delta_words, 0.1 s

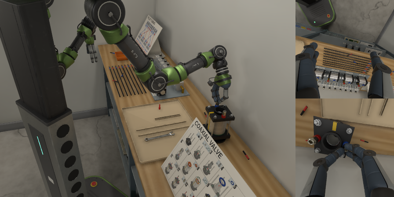R 369 708 1065, -1 100 2, -48 -2 88, 1, tips 0 -9 146, 12 8 147, -12 10 149. L -361 658 1493, 0 100 0, -44 0 90, 126, tips 0 75 145, 12 -74 147, -12 -74 147. Base. Camera 1780, 0 55 83, 100 -1 0

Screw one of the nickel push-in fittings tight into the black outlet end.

R right 3 up 9 away 1 ccw 26 close 1t500502500i500500500m500497497 L right 0 B500500500
